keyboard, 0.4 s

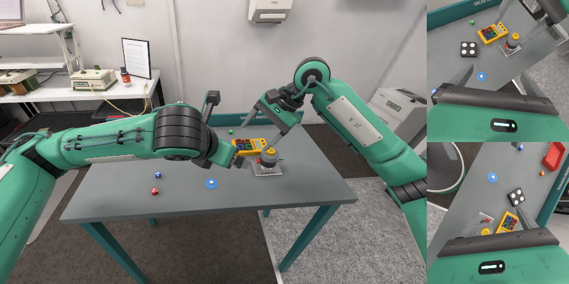R 127 332 429, -46 89 7, -64 -38 67, 84. L 30 324 340, 40 74 54, 80 1 -60, 110. Camera 511, 0 64 77, 100 0 0

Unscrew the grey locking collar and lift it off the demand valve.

R> d38 f24 w23 k11 e25 l15 L> f1 w1
